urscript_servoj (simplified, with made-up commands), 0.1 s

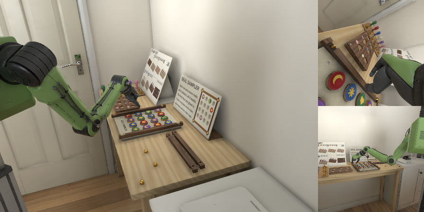R joints 28 -5 86 -65 -51, 669 -139 66, 37 -39 -84, 76 65 3, 14, tips 16 26 125, 15 67 126, 6 43 74, -10 40 65. Torso joints 688. Base. Camera -396 -781 561, 83 40 -39, 41 -91 -7
servoj([0.4895, -0.0787, 1.5044, -1.1416, -0.8828])
rq_move(218)
set_thumb([0.016, 0.026, 0.125])
set_index([0.015, 0.067, 0.126])
set_middle([0.006, 0.043, 0.074])
set_ring([-0.010, 0.040, 0.065])
set_torso([0.688])
set_base([0.000, 0.000, 0.0000])

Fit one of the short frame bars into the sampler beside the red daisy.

servoj([0.4808, -0.0793, 1.5264, -1.1505, -0.8839])
set_thumb([0.015, 0.026, 0.125])
set_index([0.015, 0.066, 0.126])
set_base([-0.010, 0.000, -0.0105])
